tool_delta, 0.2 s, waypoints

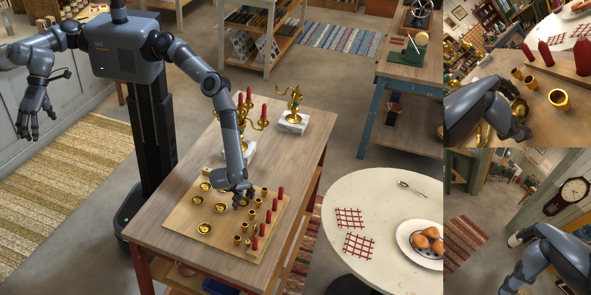R -592 779 1065, 0 100 0, -27 0 -96, 96, tips 17 -13 122, 29 106 123, 6 107 125, -18 107 121. L 85 1179 1105, 2 100 1, -67 3 -74, 70, tips 17 -3 123, 27 -90 125, 6 -90 125, -13 -40 67. Base. Camera 1205, 0 63 78, 100 0 0

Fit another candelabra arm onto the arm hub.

R501501500 L500500502501500500499t500500500i500500500m500500499r500500500 B500500500
